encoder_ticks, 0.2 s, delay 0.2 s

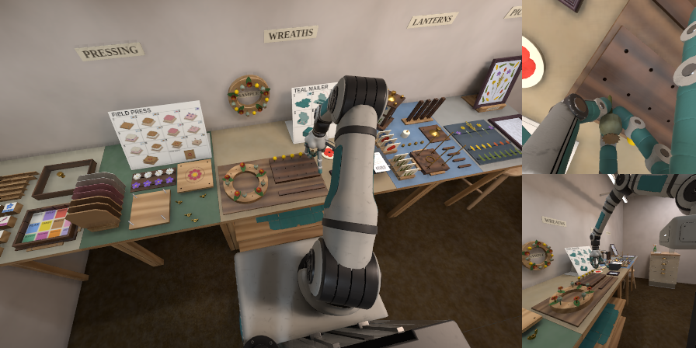R joints 20 56 83 0 40 -92, 634 -204 101, 0 0 -100, 30 95 0, 5, tips 0 -9 146, 106 -35 135, 7 8 147, -7 8 147, -107 -34 134. Torso joints 858. Base. Camera 13 171 942, 55 -10 -83, -19 -98 0
2272,2691,2995,2053,2505,996,5,0,-9,146,106,-35,135,7,8,147,-7,8,147,-107,-34,134,858,0,0,2048

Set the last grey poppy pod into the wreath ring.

2174,2631,3060,2068,2497,1202,2,0,-8,146,110,-36,131,5,7,146,-6,8,146,-111,-35,131,858,0,0,2048
